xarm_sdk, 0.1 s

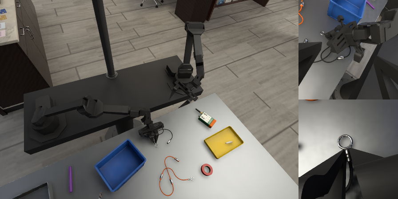R 399 89 831, 64 1 -77, 3 -100 1, 5. L 293 242 1033, 26 -81 -53, -89 -42 20, 66. Camera 644 -120 1750, -49 27 -83, 40 91 7
right.set_servo_cartesian([399.0, 89.4, 831.1, 179.6, -40.1, 1.9])
right.set_gripper_position(70)
left.set_servo_cartesian([293.2, 241.9, 1032.9, 159.4, -55.6, -47.6])
left.set_gripper_position(850)

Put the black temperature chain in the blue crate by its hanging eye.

right.set_servo_cartesian([397.5, 85.4, 831.5, 178.8, -39.9, 2.5])
right.set_gripper_position(0)
left.set_servo_cartesian([293.4, 241.9, 1032.8, 159.4, -55.6, -47.5])
